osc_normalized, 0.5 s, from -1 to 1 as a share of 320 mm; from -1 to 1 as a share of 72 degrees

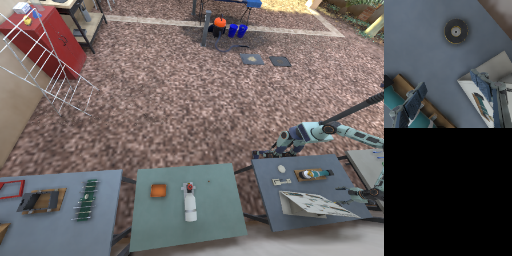R 605 -69 955, 3 7 -100, 87 -49 -1, 100. Base. Camera 455 -1507 2117, -45 13 -88, 10 99 10

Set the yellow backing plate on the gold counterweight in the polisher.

[0.286, 0.203, -0.124, -0.053, 0.017, 0.359, -0.45, 0.000, 0.000, 0.000]
